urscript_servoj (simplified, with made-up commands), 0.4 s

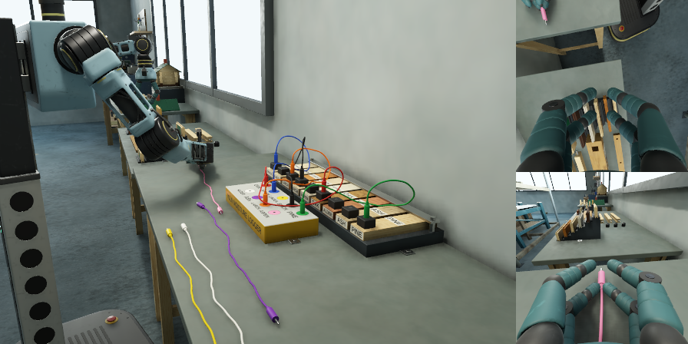R joints 28 16 -56 67 120 -28 -5, 519 87 35, 34 90 -26, 93 -36 0, 14, tips 19 -15 131, 19 15 131, -19 8 130, -19 -10 130. L joints 70 74 -64 103 91 -98 3, 444 365 227, -4 -8 -100, -91 42 0, 14, tips 19 15 131, 19 -15 131, -19 -15 131, -19 15 131. Torso joints 739. Base. Camera -216 -1377 419, 55 79 -27, 82 -57 -2
right: servoj([0.4954, 0.2709, -0.9708, 1.1665, 2.0945, -0.4817, -0.0804])
right: rq_move(223)
right: set_thumb([0.019, -0.015, 0.131])
right: set_index([0.019, 0.015, 0.131])
right: set_middle([-0.019, 0.008, 0.130])
right: set_ring([-0.019, -0.010, 0.130])
left: servoj([1.2303, 1.2929, -1.1122, 1.7912, 1.5948, -1.7121, 0.0483])
left: rq_move(224)
left: set_thumb([0.019, 0.015, 0.131])
left: set_index([0.019, -0.015, 0.131])
left: set_middle([-0.019, -0.015, 0.131])
left: set_ring([-0.019, 0.015, 0.131])
set_torso([0.739])
set_base([0.000, 0.000, 0.0000])

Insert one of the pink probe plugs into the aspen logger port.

right: servoj([0.7028, 0.5231, -1.2037, 1.5478, 1.9490, -0.2912, 0.4109])
right: set_thumb([0.019, -0.015, 0.132])
right: set_middle([-0.020, -0.001, 0.126])
right: set_ring([-0.022, 0.000, 0.126])
left: servoj([1.2293, 1.2937, -1.1128, 1.7924, 1.5943, -1.7106, 0.0487])
left: set_thumb([0.019, 0.015, 0.132])
set_base([0.000, 0.000, 0.0002])
